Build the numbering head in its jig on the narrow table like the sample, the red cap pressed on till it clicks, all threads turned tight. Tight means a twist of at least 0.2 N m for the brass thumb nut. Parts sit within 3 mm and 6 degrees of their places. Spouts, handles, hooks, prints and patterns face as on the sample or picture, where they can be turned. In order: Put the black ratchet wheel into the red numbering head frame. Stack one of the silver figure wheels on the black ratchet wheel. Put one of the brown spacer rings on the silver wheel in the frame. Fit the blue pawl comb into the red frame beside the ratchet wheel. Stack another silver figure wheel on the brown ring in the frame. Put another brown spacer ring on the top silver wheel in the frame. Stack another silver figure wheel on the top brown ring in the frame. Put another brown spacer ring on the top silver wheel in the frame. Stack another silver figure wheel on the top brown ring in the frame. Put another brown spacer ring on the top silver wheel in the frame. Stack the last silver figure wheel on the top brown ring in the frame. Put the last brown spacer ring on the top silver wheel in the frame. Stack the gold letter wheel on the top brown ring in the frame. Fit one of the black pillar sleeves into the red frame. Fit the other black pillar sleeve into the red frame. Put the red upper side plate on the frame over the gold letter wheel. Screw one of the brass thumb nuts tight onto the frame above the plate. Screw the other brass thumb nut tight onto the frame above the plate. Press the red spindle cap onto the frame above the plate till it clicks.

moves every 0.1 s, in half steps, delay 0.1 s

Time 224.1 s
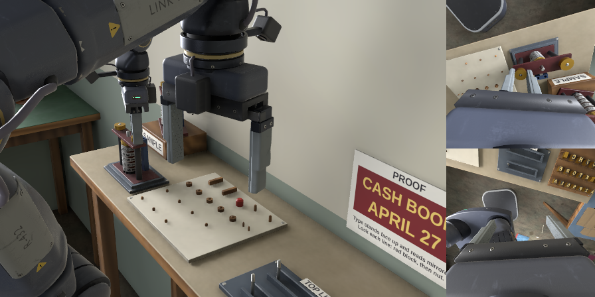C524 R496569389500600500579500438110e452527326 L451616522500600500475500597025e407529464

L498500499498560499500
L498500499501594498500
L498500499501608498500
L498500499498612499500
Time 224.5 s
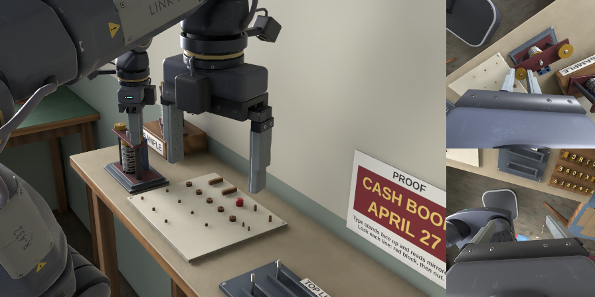C524 R496569389500600500579500438110e452527326 L451616522500600500524500597025e403529468

L498500499498610499500
L498500499499610497500
L498500499501612498500
L498500499500612500500
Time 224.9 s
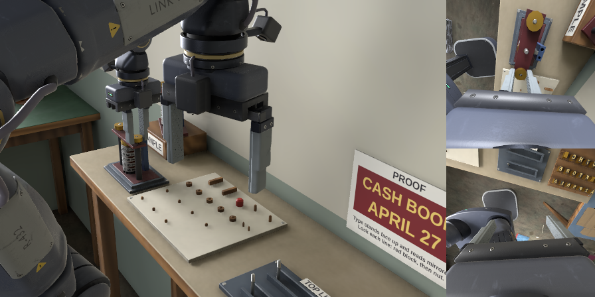C524 R496569389500600500579500438110e452527326 L451616522500600499587500549025e398529473

L498500499500612500500
L498498499498614499500
L498498499498610499500
L498498499499610497500
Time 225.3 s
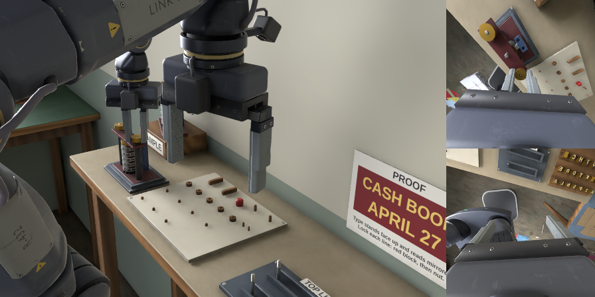C524 R496569389500600500579500438110e452527326 L451616522499600499595501468024e394530477

L500500500499610497500
L500500500499610497500
L500500500499610497500
L500500500499610497500
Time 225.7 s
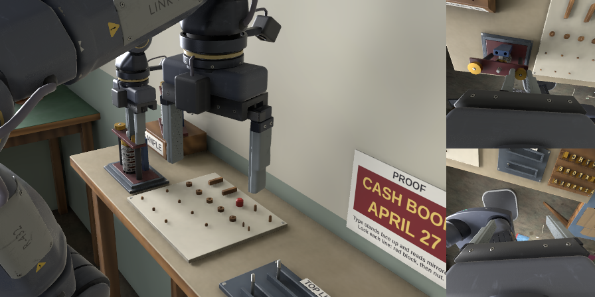C524 R496569389500600500579500438110e452527326 L451616522499600499541500409024e391532481

L500500500499610497500
L500500500499614497500
L499500497501612498500
L499500497500610500500
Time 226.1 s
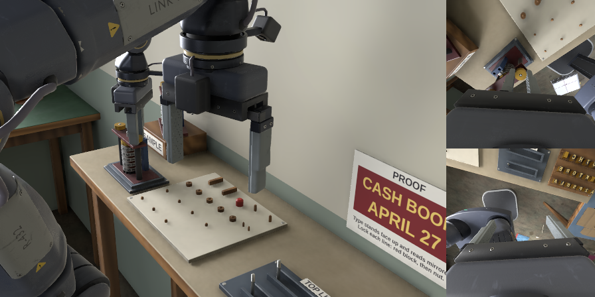C524 R496569389500600500579500438110e452527326 L451616522499600500462499408024e387534485

L499500497498610499500
L499500497498610499500
L499500497498610499500
L499500497499612497500
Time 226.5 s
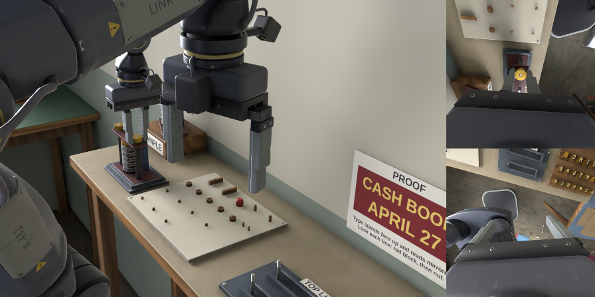C524 R496569389500600500579500438110e452527326 L451616522499600500406499465024e384536488

L499500497499612497500
L499500497498614499500
L499500497498612499500
L499500497499592497500
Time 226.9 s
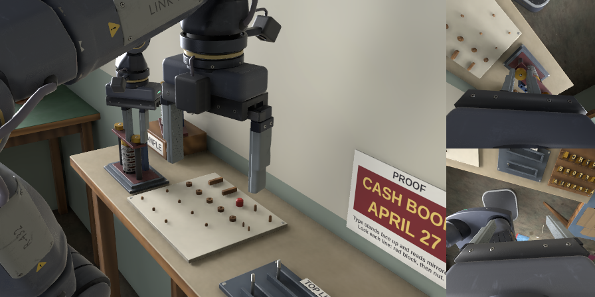C524 R496569389500600500579500438110e452527326 L451616522499600500411500545024e382539492

L499500497501552498500
L499500497500516500500
hold
hold
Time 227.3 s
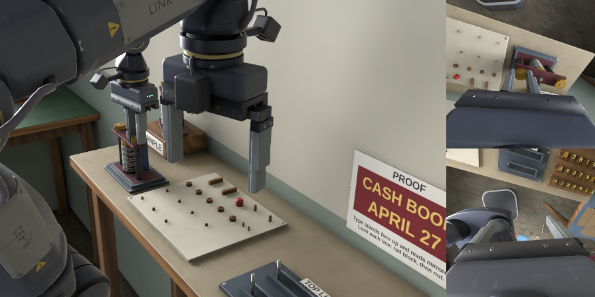C524 R496569389500600500579500438110e452527326 L451616522500600500431500572024e381540493

L498500499500498500511
hold
hold
hold
L498498499
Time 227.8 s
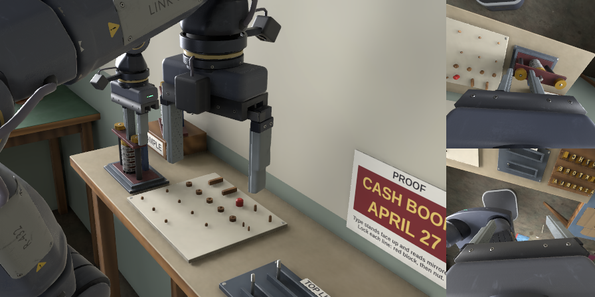C524 R496569389500600500579500438110e452527326 L451617522500600500430500572035e381540493

hold
L499498497500484500500
L499498497500442500500
L498498499500404500500
L498498499500392500500
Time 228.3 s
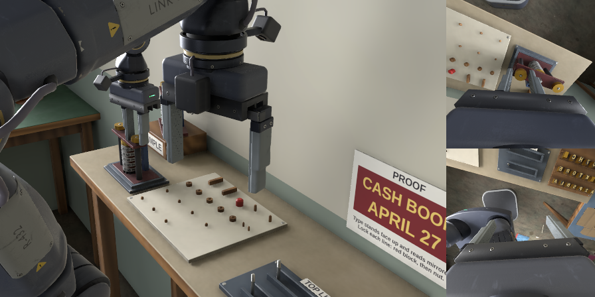C524 R496569389500600500579500438110e452527326 L451617522500600500413500549035e382538491

L498498499500390500500
L499498497500388500500
L499498497502388501500
L498498499501388503500
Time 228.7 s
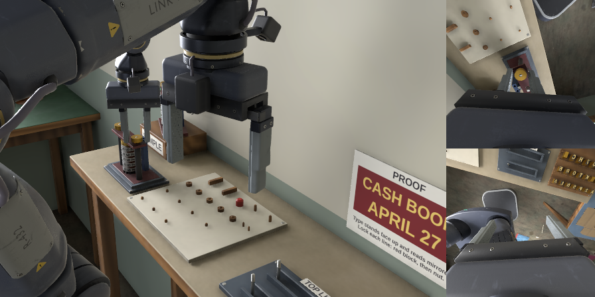C524 R496569389500600500579500438110e452527326 L451617522500600500405500470035e385535487

L498498499500388500500
L498500499500388500500
L498498499500388500500
L498498499500390500500
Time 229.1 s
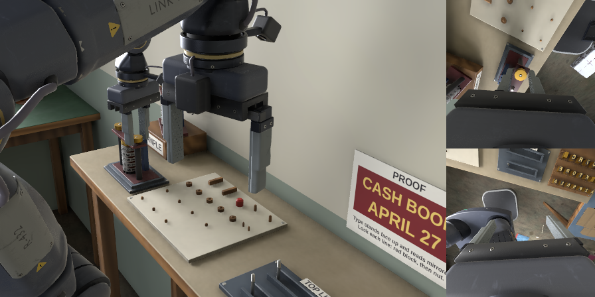C524 R496569389500600500579500438110e452527326 L451617522500600500457499410035e388533484

L498498499500388500500
L499500497499388502500
L499500497499388502500
L498500499502390501500
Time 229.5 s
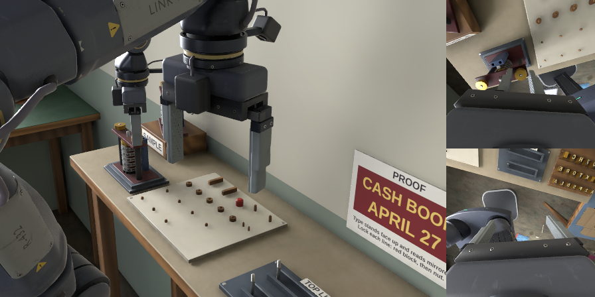C524 R496569389500600500579500438110e452527326 L451617522499600499538499407035e391531480

L498498499502390501500
L498498499500390500500
L498498499500392500500
L498498499500390500500
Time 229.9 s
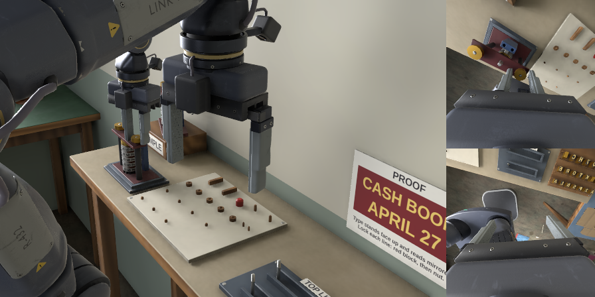C524 R496569389500600500579500438110e452527326 L451617522500600499593500464035e395530476

L499498497500388500500
L498500499500390500500
L498500499500388500500
L498498499499390502500
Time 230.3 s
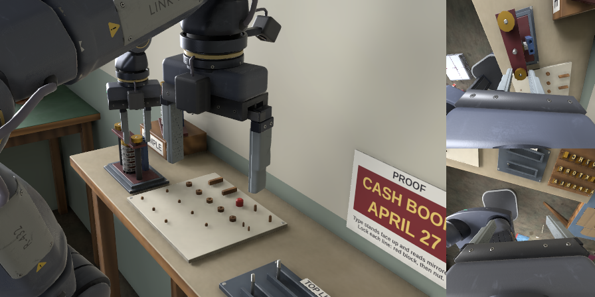C524 R496569389500600500579500438110e452527326 L451617522500600499590500544035e399529472

L499498497499390502500
L498498499502388501500
L498500499502388501500
L498500499500388500500
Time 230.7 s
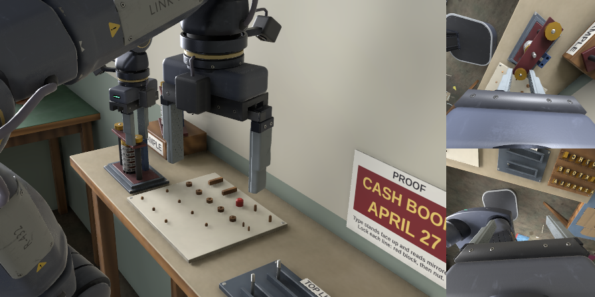C524 R496569389500600500579500438110e452527326 L451616522500600499539501592035e403529468

L498498499500404500500
L498498499500446500500
hold
hold
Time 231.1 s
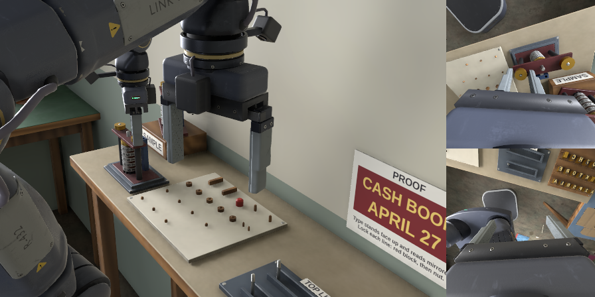C524 R496569389500600500579500438110e452527326 L451617522500600499475501597035e407529465

L496498498500500500466
hold
L498498499
hold
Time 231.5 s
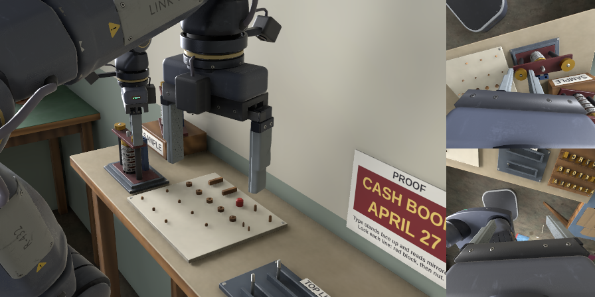C524 R496569389500600500579500438110e452527326 L451616522500600499475501597025e407529465

hold
hold
L498500499500504500500
L498500499500538500500
L498500499501580498500
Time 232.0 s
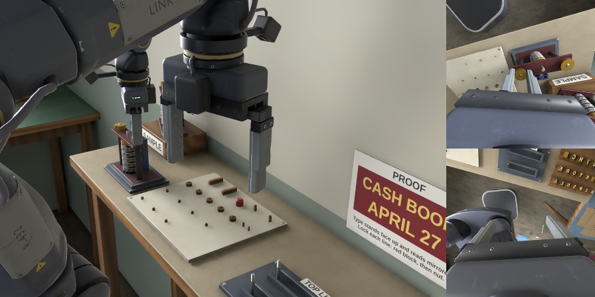C524 R496569389500600500579500438110e452527326 L451616522500600499479501598025e406529465

L498500499501604498500
L498500499500612500500
L498500499500610500500
L498500499498610499500
